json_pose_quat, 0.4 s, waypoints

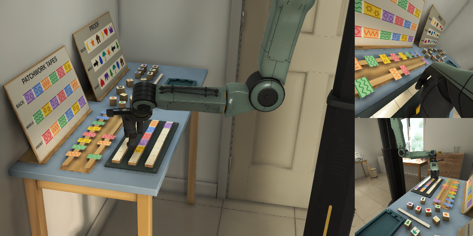R 537 97 838, 8 -1 -100, 64 -77 6, 27, tips 22 24 129, 22 88 130, 8 52 89, -13 48 79. Base. Camera -183 1212 1565, 40 -81 -43, -89 -45 3
{"arm": {"position": [0.537, 0.097, 0.838], "rotation": [0.019, 0.939, 0.342, 0.034], "gripper": 0.027, "thumb": [0.022, 0.024, 0.129], "index": [0.022, 0.088, 0.130], "middle": [0.008, 0.052, 0.089], "ring": [-0.013, 0.048, 0.079]}, "base": [0.000, 0.000, 0.000]}

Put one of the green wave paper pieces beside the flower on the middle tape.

{"arm": {"position": [0.572, 0.141, 0.838], "rotation": [0.014, 0.805, 0.592, 0.021], "thumb": [0.022, 0.024, 0.128]}}
